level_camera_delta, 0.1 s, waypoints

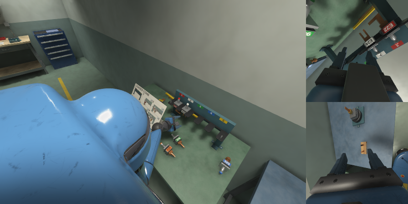R 559 575 -171, 55 83 9, -60 47 -65, 63. L 194 722 575, 74 38 56, -12 -74 66, 61. Base. Head 57 42. Camera 905, 0 67 74, 100 0 0

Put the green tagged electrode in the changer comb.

R500500500500500500500 L481523480469487505500 B500500500 E498500
